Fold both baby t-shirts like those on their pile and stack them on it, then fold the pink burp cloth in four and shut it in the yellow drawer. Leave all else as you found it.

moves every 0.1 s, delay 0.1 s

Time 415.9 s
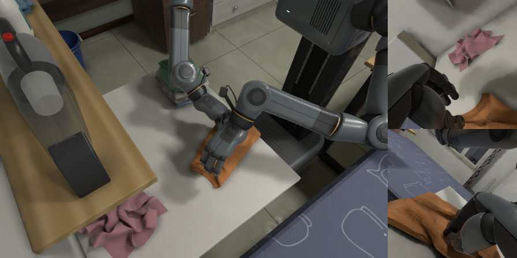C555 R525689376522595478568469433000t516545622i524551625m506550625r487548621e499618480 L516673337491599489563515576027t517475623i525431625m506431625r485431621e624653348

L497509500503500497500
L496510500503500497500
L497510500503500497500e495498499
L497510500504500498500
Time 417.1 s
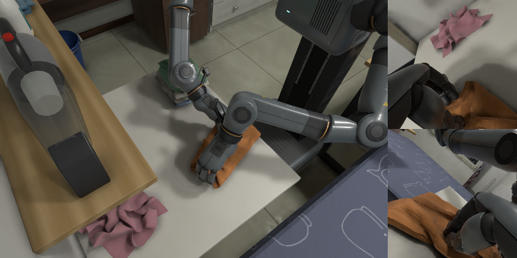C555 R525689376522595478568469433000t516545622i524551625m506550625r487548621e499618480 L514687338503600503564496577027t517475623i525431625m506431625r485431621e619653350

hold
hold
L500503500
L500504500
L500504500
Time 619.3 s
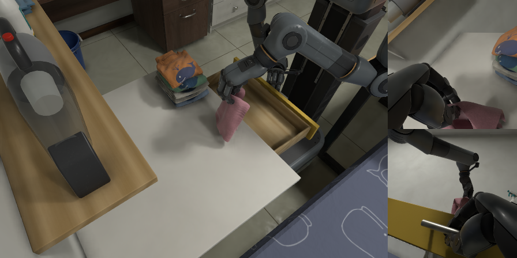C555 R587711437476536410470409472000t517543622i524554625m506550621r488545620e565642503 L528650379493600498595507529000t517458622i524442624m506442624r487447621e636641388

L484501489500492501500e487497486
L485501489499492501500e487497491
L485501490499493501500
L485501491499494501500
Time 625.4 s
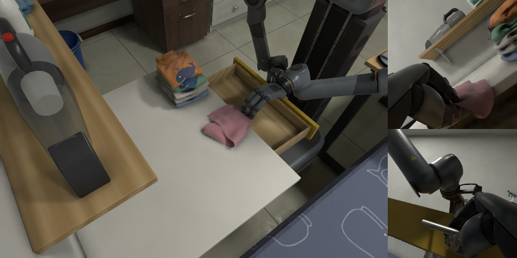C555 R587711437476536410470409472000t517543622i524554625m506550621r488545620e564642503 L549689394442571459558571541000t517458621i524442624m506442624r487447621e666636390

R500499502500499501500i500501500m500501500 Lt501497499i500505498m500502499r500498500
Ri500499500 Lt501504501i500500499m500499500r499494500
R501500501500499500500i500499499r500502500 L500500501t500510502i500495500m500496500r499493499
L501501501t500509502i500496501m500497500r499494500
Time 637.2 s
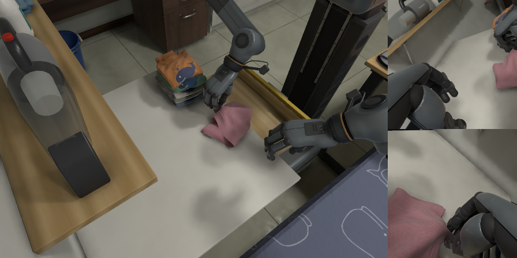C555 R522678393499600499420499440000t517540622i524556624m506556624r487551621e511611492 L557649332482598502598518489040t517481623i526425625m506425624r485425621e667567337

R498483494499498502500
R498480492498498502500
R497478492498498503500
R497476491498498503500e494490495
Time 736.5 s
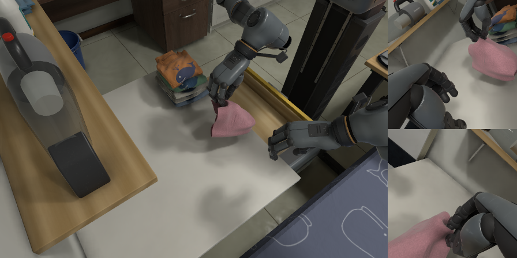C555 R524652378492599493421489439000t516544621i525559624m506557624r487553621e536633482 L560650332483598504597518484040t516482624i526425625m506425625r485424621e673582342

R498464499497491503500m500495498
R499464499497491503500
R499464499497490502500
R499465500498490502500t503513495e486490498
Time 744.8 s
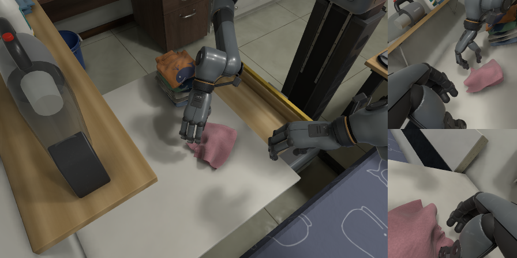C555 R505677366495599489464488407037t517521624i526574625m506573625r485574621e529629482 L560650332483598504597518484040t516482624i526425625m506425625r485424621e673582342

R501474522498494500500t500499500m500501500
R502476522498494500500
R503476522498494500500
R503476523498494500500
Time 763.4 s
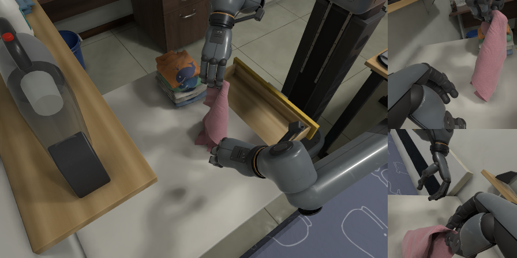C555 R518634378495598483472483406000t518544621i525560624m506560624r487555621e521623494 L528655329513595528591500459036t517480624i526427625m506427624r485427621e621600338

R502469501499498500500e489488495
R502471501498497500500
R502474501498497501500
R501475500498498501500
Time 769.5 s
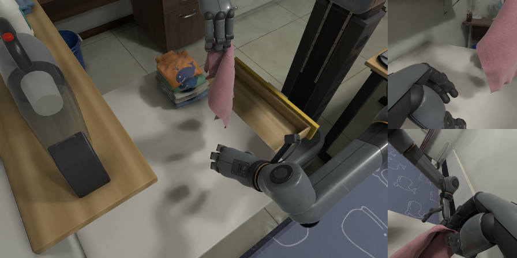C555 R516604377504598483524482404000t518544621i525560624m506560624r487555621e508606485 L528657332515581557597500475037t517480624i526426625m506426624r485426621e617604341

R498497498501489500500 L501500506507495498500
R498498498501489500500 L502500506507495499500
R498497499501489501500 L502501507507495499500
R498497499502490501500 L502501507506495499500
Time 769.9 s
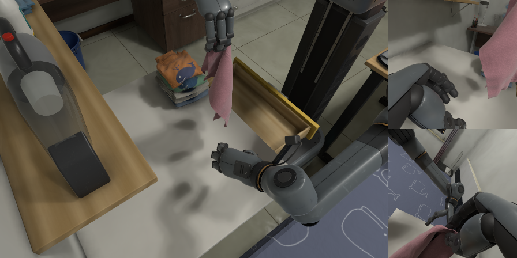C555 R516603376506599486540484409000t518544621i525560624m506560624r487555621e507603482 L529658335512574566598500482037t517480624i526426625m506426624r485426621e619606342

R498498499502490501500 L501500507506496499500
R498498499501491501500 L502500507506496499500
R498498499501492501500 L502501508506496499500
R498498499501492501500 L502501508505496500500
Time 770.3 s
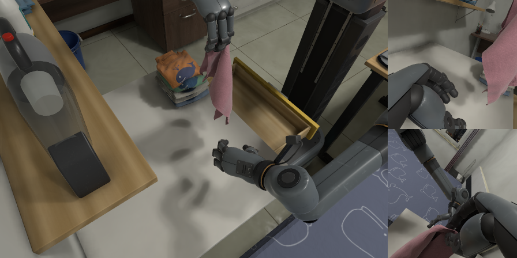C555 R515602376506599489551487415000t518544621i525560624m506560624r487555621e506600478 L529657338509569572599500488037t517480624i526426625m506426624r485426621e622609343

R499498499501493501500 L501500507504496500500
R499499500501494500500 L501500506504497500500
R499499500501495500500 L501500505503497500500
R499499500500496501500 L501500505502498500500
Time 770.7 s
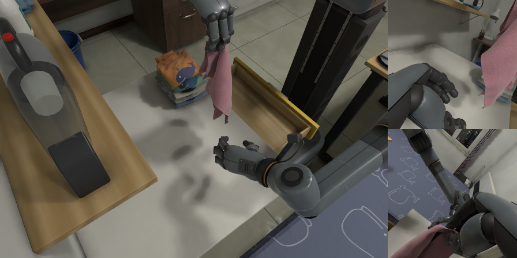C555 R514602376507599491560489421000t518544621i525560624m506559624r487555621e505597475 L530658341505563577600500494037t517480624i526426625m506426624r485426621e625611344

R499500500 L501500502502499500500
R500500500501499500500 L500500501
hold
hold
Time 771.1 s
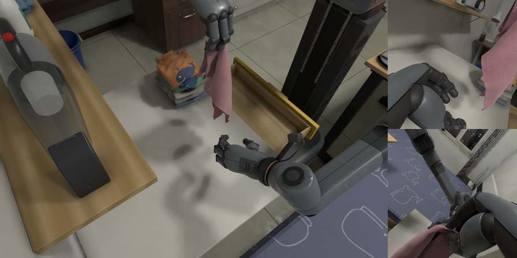C555 R514602376507599492563490423000t518544621i525560624m506559624r487555621e505596474 L530658343503561579600500496037t517480624i526426625m506426624r485426621e626612344

hold
hold
hold
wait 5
L500501503500499500500t500499500i500501500m500501500r500501500
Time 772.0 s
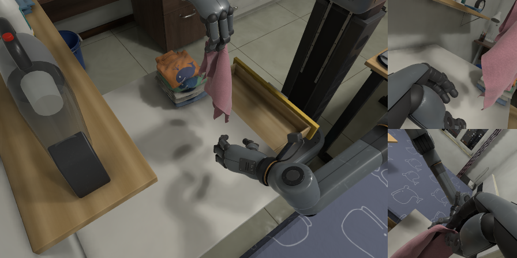C555 R514602375507599492563490423000t518544621i525560624m506559624r487555621e505596474 L530658343503561579600500496037t517480624i526426625m506426624r485426621e626612344

L500503506t500497500i500502500m500502500r500502500
L500504509501498500500t501495499m500501500
L499504511502498500500t500497500i500502500m500502500r500502500
L500505513502498500500t500497500i500502500m500501500r500503500
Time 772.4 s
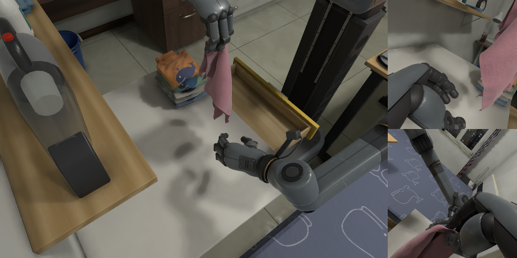C555 R514602375507599492563490423000t518544621i525560624m506559624r487555621e505596474 L530659345502561579600500497033t517478624i526428625m506428624r485428621e628613345

L500506514501498500500t500493499i500505499m500502500r500503500
L499505516501498500500t500500499i500501500m500501500
L499505517502497500500t500496499i500503500m500502500r500502500
L499505518t500502500i500500501r500501500
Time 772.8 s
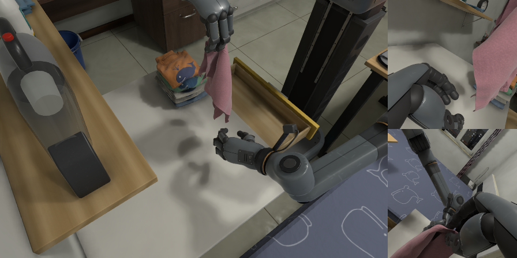C555 R514602375507599492563490423000t518544621i525560624m506559624r487555621e505596474 L529661352499559581600500501026t517473623i526431624m506430624r485431621e631615346

L500505518502498500500t500500501i500501500m500501500e507509507
L499504518502498500500t501494499i500504499m500502500e507509507
L500504518t500501501i500500499e507507506
L500502517501499500500i500499500m500501500
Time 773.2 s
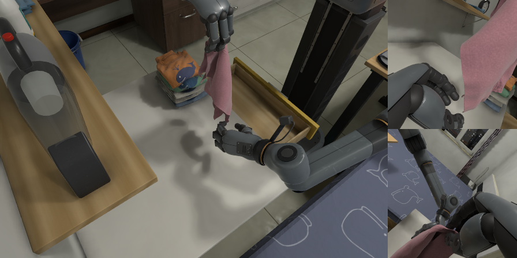C555 R514602376507599492563490423000t518544621i525560624m506559624r487555621e505596474 L529663359497557582600500504023t517472623i525433625m506431624r486432621e634619349

L500502516
L500502514t500502500
L499502512
L499502511
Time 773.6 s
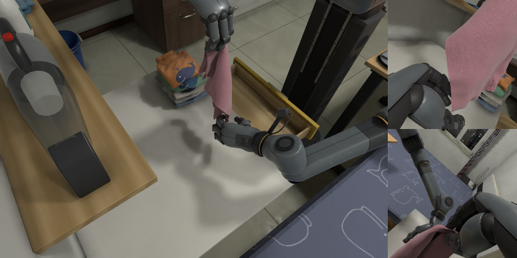C555 R514602376507599492563490423000t518544621i525560624m506559624r487555621e505596474 L529664366496556583600500505026t517474624i525432624m506432624r486432621e636621351

L500502509
hold
L500500501
hold
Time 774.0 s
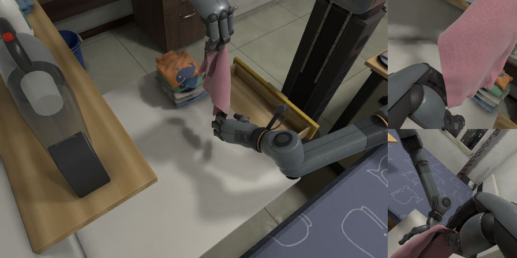C555 R514602376507599492563490423000t518544621i525560624m506559624r487555621e505596474 L528665369496556583600500504026t517475624i525432624m506432624r486432621e637621351

hold
hold
hold
hold
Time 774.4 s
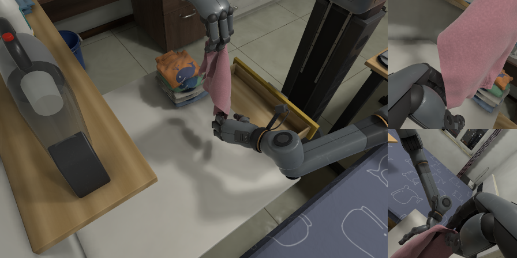C555 R514602375507599492563490423000t518544621i525560624m506559624r487555621e505596474 L528665369496556583600500505026t517475624i525432624m506432624r486432621e637621351

hold
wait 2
Lt500499500r500501500
Lt500495500i500504500m500504500r500505500
hold
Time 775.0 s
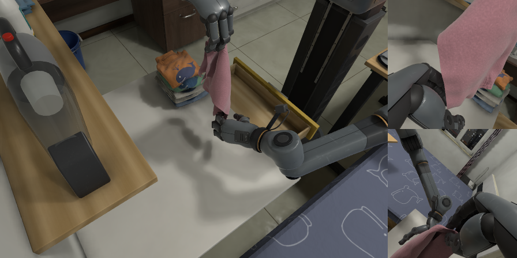C555 R514602376507599492563490423000t518544621i525560624m506559624r487555621e505596474 L528665369496556583600500505026t517475624i525432624m506432624r486432621e637621351

Lt500495500i500504500m500504500r500505500
Lt500496500i500505500m500504500r500505500
Lt500496500m500504500r500505500
Lt500496500i500505500m500505500r500505500
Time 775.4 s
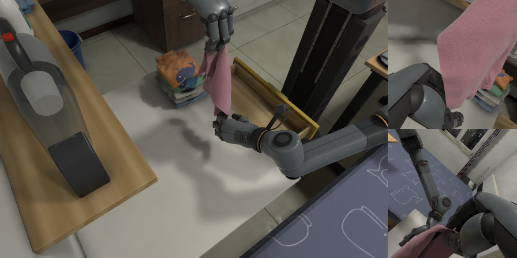C555 R514602376507599492563490423000t518544621i525560624m506559624r487555621e505596474 L528665369496556583600500505015t517469624i525437625m506437624r486438621e637621351

Lt500496500i500505500m500505500r500505500
Lt500496500i500505500m500505500r500506500
Lt500495500i500505500m500505500r501506500
Lt500495500i500505500m500505500r501506500
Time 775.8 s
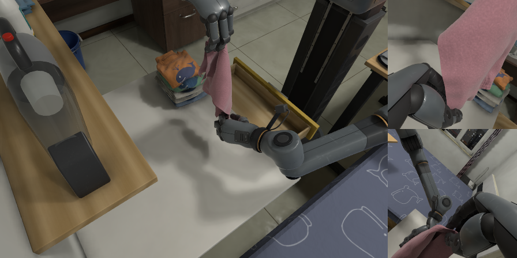C555 R514602376507599492563490423000t518544621i525560624m506559624r487555621e505596474 L528665369496556583600500505004t517464624i524443625m506443624r487445621e637621351

Lt500495500i499505500m500505500r501506500
Lt500495500i499506499m500505500
Lt500493500m500505500
Lt501492498i499506498m500502499
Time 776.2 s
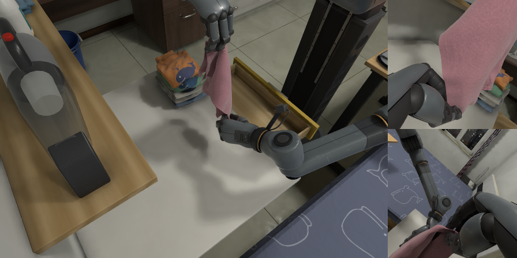C555 R514602376507599492563490423000t518544621i525560624m506559624r487555621e505596474 L528665369496556583600500505000t517462625i524447626m506448625r487452621e637621351

Lt502483494i499511496m500506497
Lt503475490i499516494m500508496
Lt503473489i499517493m500509496
hold
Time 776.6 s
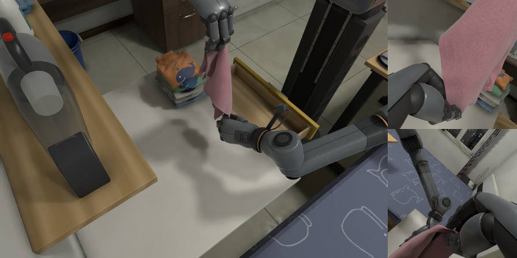C555 R514602376507599492563490423000t518544620i525560624m506559624r487555621e505596474 L528665369496556583600500505000t516460625i524448625m506449626r487453621e637621351

hold
hold
hold
hold
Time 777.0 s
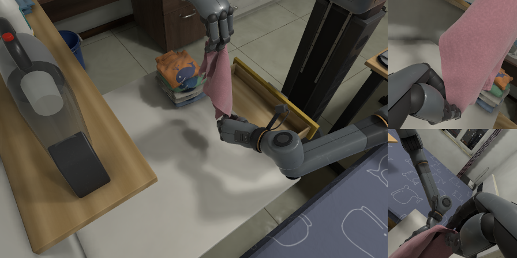C555 R514602376507599492563490423000t518544620i525560624m506559624r487555621e505596474 L528665369496556583600500504000t516460625i524448625m506450626r487453621e637621351

hold
hold
hold
hold
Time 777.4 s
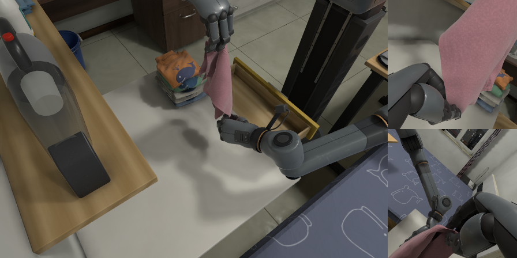C555 R514602376507599492563490423000t518544621i525560624m506559624r487555621e505596474 L528665369496556583600500504000t516460625i524448625m506450626r487453621e637621351

hold
R500501501 L501498496499501500500
R500502503500501500500 L502496492498502500500
R499502504500502500500 L502494488497502500500
R499503504500502500500 L502492487497503500500
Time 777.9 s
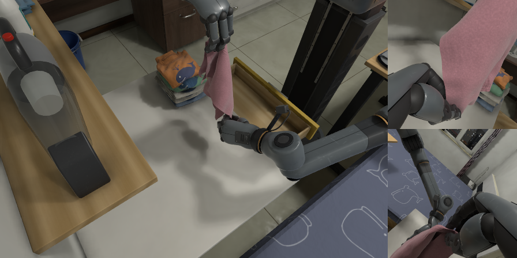C555 R514602376506599492563490423000t518544620i525560624m506559624r487555621e505597475 L529664367497557582600500503000t516460625i524448625m506450626r487453621e637620350

R499504505500502500500 L503490485496504500500
R500505505500503500500 L502488484495504500500
R500505505500503500500 L502486483494505500500
R500507506500504500500 L503484483493506500500
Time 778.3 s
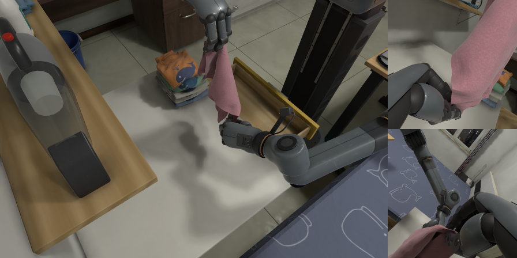C555 R513604378506599492560490421000t518544621i525560624m506559624r487555621e505598477 L530660361501562579600500498000t516460625i524448625m506450626r487453621e635617347

R500508507500504500500 L502481482492506500500
R499509508500504500500 L501478482491507501500
R499511508499505499500 L502475482490508502500
R500512509499506499500 L502472482488509503500
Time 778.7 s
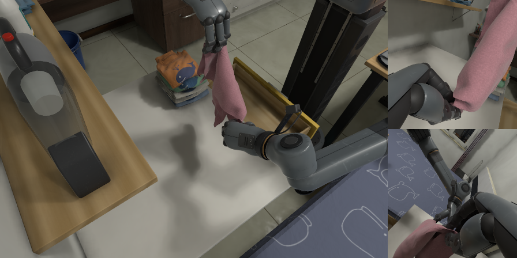C555 R513607380506599491556490418000t518544621i525560624m506559624r487555621e506601482 L531654354507569572600500490000t516460625i524448625m506450626r487453621e633610342

R500514510499506499500 L502467482487510504500
R500516510499506499500 L501463482486510505500
R500517509499507499500 L501461484486510506500
R501517507499506500500 L500461487486510507500
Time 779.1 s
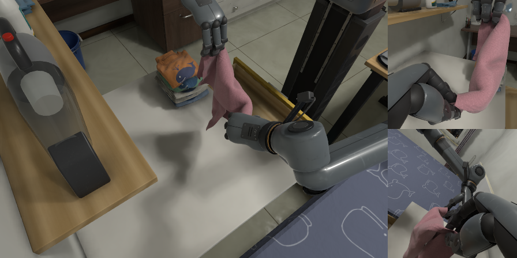C555 R513613385506599489547488413000t518545620i525560624m506559624r487555621e508606489 L532639344512583554597502475000t515460625i524448625m506450626r487453621e632600337

R501516505499506500500 L498464491487510507500
R502515503499506500500 L497466495489509507500
R502514502500505500500 L496468497490508506500
R502513501500505500500 L496470498491507506500
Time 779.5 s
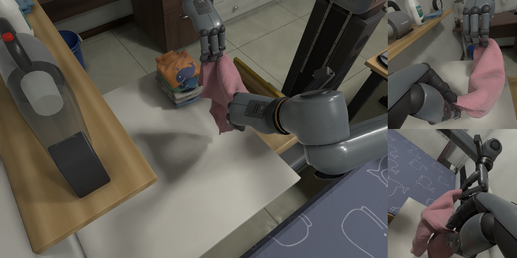C555 R513620387505599487539486409000t518545620i525560624m506559624r487555621e511611495 L531624339509593535592506461000t515460625i524448625m506450626r487453621e631592333

R502512500500505500500 L496472500492506506500e497492498
R503511500500504500500 L497474500493505506500
R503510499500503500500 L497477501493505505500
R503509498500503500500 L497478501494505505500
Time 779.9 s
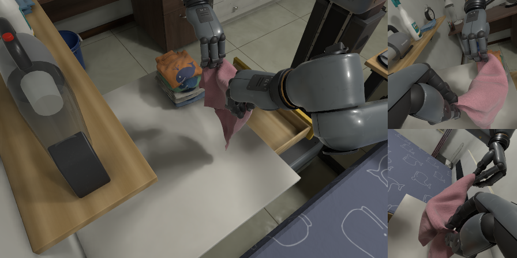C555 R514626387504599487532486406000t518545620i525560624m506559624r487555621e513613497 L529611338503597522587508452000t515460625i524448625m506450626r487453621e630587332

R502509498500503500500 L496481502495504505500
R502507498500503500500 L496483502496503504500
R502506498 L497486503497502503500
R502505498500502500500 L498488503497502503500
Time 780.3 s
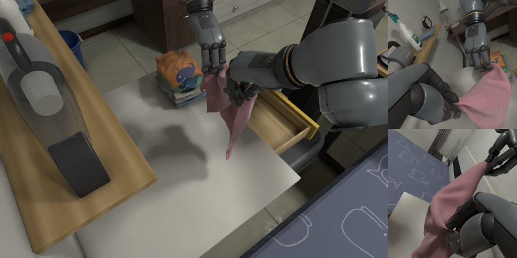C555 R515630386504599487528486405000t518545620i525560624m506559624r487555621e514615498 L528603339498599514583510446000t515460625i524449625m506450626r487453621e629584331

R501503499
L500498500
hold
hold
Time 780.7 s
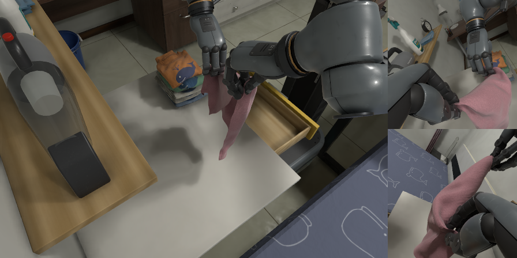C555 R516631386504599487526486405000t518545620i525560624m506559624r487555621e515616498 L527600340495599512582510444000t515460624i524449625m506450626r487453621e629583331

hold
hold
hold
hold
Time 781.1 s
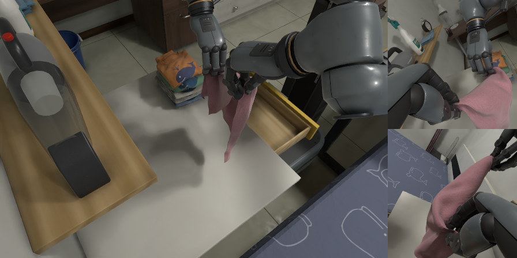C555 R516631386504599487526486405000t518545620i525560624m506559624r487555621e515616498 L527600339495599512582510444000t515460624i524449625m506450626r487453621e629583331

hold
hold
Rt501510497i499491497
Rt500509497m500496499 L500499501
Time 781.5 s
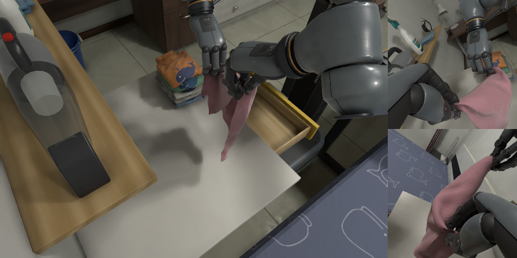C555 R516631386504599487526486405000t518545620i525560624m506559624r487555621e515616498 L527600339495599512582510444000t515460624i524449625m506450626r487453621e629583331

Rt500504499i499493498m500497499r500501500 L500498501
Rt499494501i500498499m500500499r500505500 L499498501
Rt499487502i500502500m500503500r499507500 L499498501
Rt499489502m500502501 L500498501
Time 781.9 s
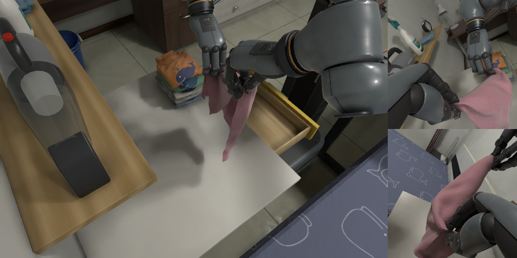C555 R516631386504599487526486405000t518543622i525559624m506559624r487557621e515616498 L527599340495599512582510444000t515460624i524449625m506450626r487453621e628582331

Rt499488502i501506501m500505501r499506500 L500497501
Rt500495501i500503501m500503501r500503500 L500497501
R500499501t500494500i501506500m500506500r499506500 L499497501
R500498502t500499500i500501500m500501500r500501500 L499496501
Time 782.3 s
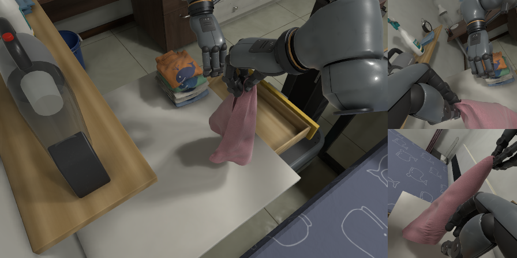C555 R516631386504599487526486405019t517529624i525564625m506564625r486564621e515616498 L527598340495599512582510444000t515460624i524448625m506450626r487453621e628582331

R500498502500501500500t500494500i501506500m500506500r500505500 L500496501
R499498503500502500500t500498500i500502500m500502500r500502500 L500496501
R499498503500502500500t500495500i500505500m500505500r500505500 L500496500
R499498503500503500500t500499500i500501500m500501500r500501500 L500496500
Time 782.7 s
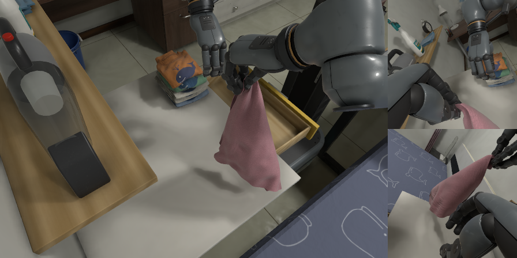C555 R515630386503599487525486404028t517525624i526569625m506569625r485569621e515616499 L526597340495599512582510444000t515460624i524448625m506450626r487453621e628581331

R499500505500505498500t500496500i500503500m500503500r500503500 L499496501
R498501507501507497500t500498500i500501500m500501500 L499496501
R496502509502510495500t500497500i500503500m500503500r500503500 L500496502
R495503510502513493500i500502500m500502500 L500496502
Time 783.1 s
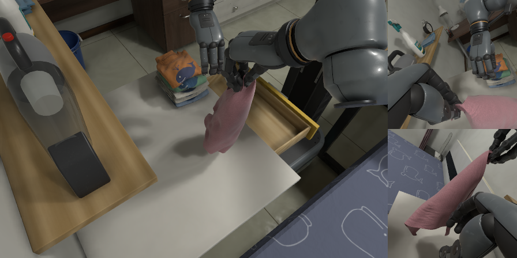C555 R515630388505599487518486403034t517522624i526572625m506572625r485572621e516617501 L526595341495599512582511444000t515460624i524448625m506450626r487453621e627581331

R495505510501514491500 L500496502
R496505509501515491500 L500496502
R496505507501516491500 L500496502
R497505506501515490500 L500497501
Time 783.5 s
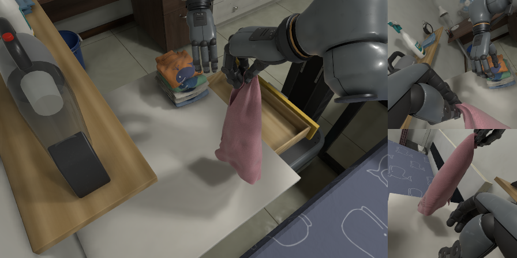C555 R513632392513598487499487401037t517520624i526574625m506574625r485574621e519619505 L526594341495599512582510444000t515460624i524448625m506450626r487453621e627580331

R499506503500514490500 L500498501
R499507501499513492500 L500498502
R500508499499513492500 L500497502
R501509498499513491500 L500497501
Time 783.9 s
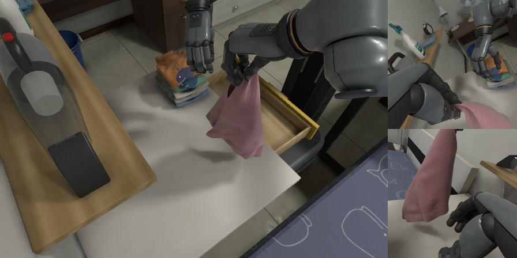C555 R513634394523596484475490404037t517520624i526574625m506574625r485574621e524623508 L526593342495599512582511444000t515460624i524448625m506450626r487453621e626580331

R502510497498512491500 L500498501
R503510496497512492500 L500499502
R504511496497512492500 L500498502
R504511495497512491500
